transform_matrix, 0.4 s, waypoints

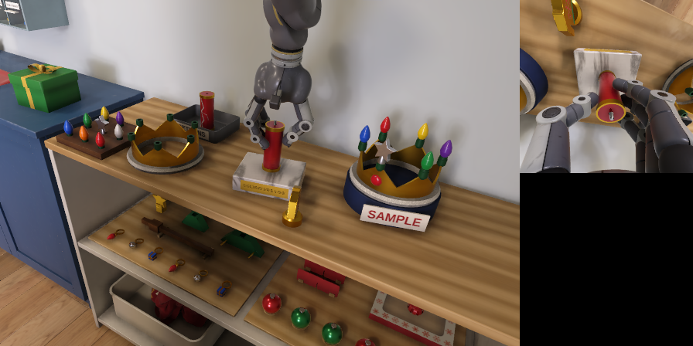R 724 -154 927, 15 10 -98, -26 96 6, 36, tips 0 -26 175, 30 18 176, 0 33 179, -30 16 175. Camera 48 -467 1287, 76 39 -53, 49 -87 6
matrix: -0.954 -0.257 0.155 0.724 -0.244 0.965 0.098 -0.154 -0.175 0.056 -0.983 0.927; gripper: 0.036; thumb: 0.000 -0.026 0.175; index: 0.030 0.018 0.176; middle: 0.000 0.033 0.179; ring: -0.030 0.016 0.175

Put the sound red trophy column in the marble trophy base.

matrix: -0.953 -0.257 0.157 0.724 -0.244 0.965 0.096 -0.154 -0.177 0.053 -0.983 0.923; gripper: 0.021; thumb: 0.000 -0.016 0.172; index: 0.030 0.016 0.175; middle: 0.000 0.015 0.174; ring: -0.030 0.015 0.175
